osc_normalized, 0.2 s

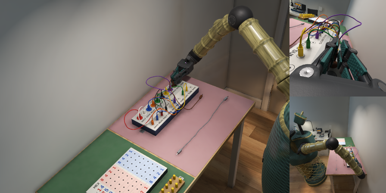R 765 -441 91, 22 97 -10, 97 -22 0, 10. Base. Camera 189 974 1270, 37 -67 -65, -90 -42 -9

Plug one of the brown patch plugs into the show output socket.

[-0.022, 0.000, 0.000, -0.006, 0.002, 0.057, 1.00, 0.000, 0.000, 0.000]
